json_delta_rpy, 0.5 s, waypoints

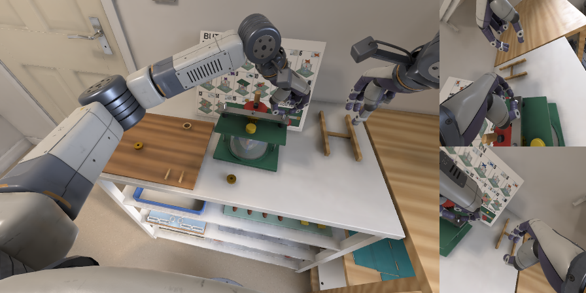R 531 -222 232, 0 0 -100, 100 -8 0, 36, tips 15 22 124, 23 72 126, 6 72 125, -10 41 66, -21 39 59. L 556 -76 179, 0 0 -100, -39 92 0, 4, tips 17 -33 106, 18 -59 107, 6 -45 63, -10 -42 56, -22 -42 51. Base. Head 12 51. Camera 125 16 531, 62 13 -77, 21 -98 0

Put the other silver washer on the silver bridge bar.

{"right": {"position": {"x": 0.0, "y": 0.1, "z": 0.0}, "thumb": {"thumb_x": 0.0, "thumb_y": 0.1, "thumb_z": 0.0}, "index": {"index_x": 0.0, "index_y": 0.1, "index_z": 0.0}, "middle": {"middle_x": 0.0, "middle_y": 0.1, "middle_z": 0.0}, "ring": {"ring_x": 0.0, "ring_y": 0.0, "ring_z": 0.2}, "little": {"little_x": 0.3, "little_y": 0.1, "little_z": -0.8}}, "left": {"position": {"x": -0.9, "y": -0.2, "z": -5.4}, "grip": 0.00, "thumb": {"thumb_x": 1.1, "thumb_y": -5.9, "thumb_z": -3.2}, "index": {"index_x": 0.9, "index_y": 5.7, "index_z": -2.7}, "middle": {"middle_x": 0.0, "middle_y": 0.0, "middle_z": -0.1}, "ring": {"ring_x": -0.5, "ring_y": 0.5, "ring_z": 0.6}, "little": {"little_x": 0.5, "little_y": 0.4, "little_z": 0.3}}, "base": {"forward": 0.0, "left": -0.1, "turn_left": 0.0}}
